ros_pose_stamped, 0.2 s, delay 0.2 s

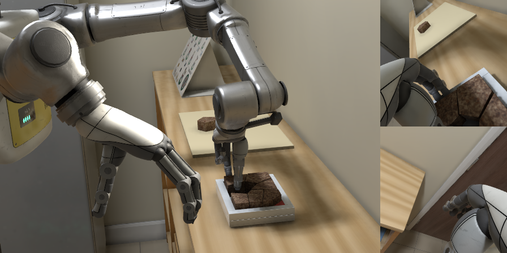R 473 -482 1089, 0 0 -100, 100 0 0, 104, tips 9 -10 133, 25 112 135, 7 113 135, -11 113 131. L 547 79 900, 0 0 -100, 27 -96 0, 50, tips 13 -16 134, 26 -82 136, 7 -82 136, -11 -47 60. Base. Camera 654 -1204 1427, -15 94 -30, 99 14 -6
right_pose: {position: {x: 0.4727, y: -0.4816, z: 1.0892}, orientation: {x: -0.708, y: -0.707, z: 0.000, w: 0.002}}
right_gripper: {position: 0.1037}
right_thumb: {thumb_x: 0.0088, thumb_y: -0.0100, thumb_z: 0.1331}
right_index: {index_x: 0.0249, index_y: 0.1122, index_z: 0.1349}
right_middle: {middle_x: 0.0065, middle_y: 0.1127, middle_z: 0.1353}
right_ring: {ring_x: -0.0114, ring_y: 0.1131, ring_z: 0.1313}
left_pose: {position: {x: 0.5467, y: 0.0787, z: 0.8998}, orientation: {x: -0.991, y: -0.135, z: -0.003, w: 0.001}}
left_gripper: {position: 0.0498}
left_thumb: {thumb_x: 0.0130, thumb_y: -0.0162, thumb_z: 0.1338}
left_index: {index_x: 0.0259, index_y: -0.0818, index_z: 0.1356}
left_middle: {middle_x: 0.0071, middle_y: -0.0824, middle_z: 0.1356}
left_ring: {ring_x: -0.0107, ring_y: -0.0471, ring_z: 0.0601}
base: {forward: 0.0000, left: 0.0000, turn_left: 0.000}

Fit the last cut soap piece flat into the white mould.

right_pose: {position: {x: 0.4725, y: -0.4816, z: 1.0894}, orientation: {x: -0.708, y: -0.707, z: 0.000, w: 0.002}}
left_pose: {position: {x: 0.5346, y: 0.1298, z: 0.9330}, orientation: {x: -1.000, y: -0.024, z: -0.001, w: 0.001}}
left_gripper: {position: 0.0785}
left_thumb: {thumb_x: 0.0102, thumb_y: -0.0021, thumb_z: 0.1339}
left_index: {index_x: 0.0259, index_y: -0.0987, index_z: 0.1356}
left_middle: {middle_x: 0.0071, middle_y: -0.0993, middle_z: 0.1357}
left_ring: {ring_x: -0.0107, ring_y: -0.0448, ring_z: 0.0687}
base: {forward: -0.0001, left: 0.0001, turn_left: 0.000}
